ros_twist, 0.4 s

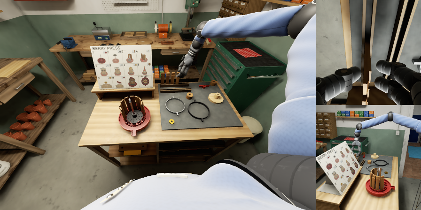R 882 -346 1003, 1 37 -93, -99 13 4, 23, tips 0 -23 177, 15 22 178, -15 22 178. Base. Head -10 50. Camera 133 -22 1538, 63 -11 -77, -18 -98 0

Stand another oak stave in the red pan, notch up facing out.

twist: {linear: {x: 0.004, y: 0.002, z: -0.006}, angular: {x: 0.00, y: 0.00, z: 0.00}}
gripper: {position: 0.013}
thumb: {thumb_x: 0.000, thumb_y: 0.011, thumb_z: 0.000}
index: {index_x: 0.000, index_y: -0.013, index_z: 0.000}
middle: {middle_x: 0.000, middle_y: -0.012, middle_z: 0.000}
cmd_vel: {linear: {x: 0.000, y: 0.000}, angular: {z: 0.000}}
head: {pan: 0.00, tilt: 0.00}
